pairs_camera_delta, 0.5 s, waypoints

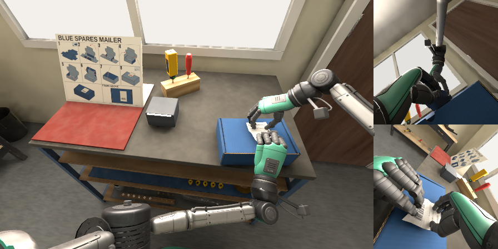R 268 7 598, 1 66 75, -96 -20 19, 28, tips 12 27 123, 21 70 125, 4 70 125, -12 70 122, -27 73 109. L 272 45 535, 27 -49 83, -12 84 53, 0, tips 15 -43 124, 22 -53 125, 4 -53 125, -13 -48 121, -27 -51 109. Base. Head 8 41. Camera 1303, -2 -67 -74

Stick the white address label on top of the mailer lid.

R: position x=+4 y=+10 z=+7 rotation rx=-0.7 ry=+0.1 rz=+0.0 grip=+9 thumb thumb_x=+10 thumb_y=-10 thumb_z=+2 index index_x=+0 index_y=+0 index_z=+0 middle middle_x=+0 middle_y=-1 middle_z=+0 ring ring_x=+0 ring_y=+0 ring_z=+0 little little_x=+0 little_y=+0 little_z=+0 | L: position x=+0 y=-4 z=-4 grip=+4 thumb thumb_x=+0 thumb_y=+6 thumb_z=+0 index index_x=+0 index_y=-6 index_z=+0 middle middle_x=+0 middle_y=-6 middle_z=+0 ring ring_x=+0 ring_y=-7 ring_z=+1 little little_x=+0 little_y=-6 little_z=+0 | base forward=+1 left=+0 turn_left=+0.0 | head pan=-0.1 tilt=-0.1
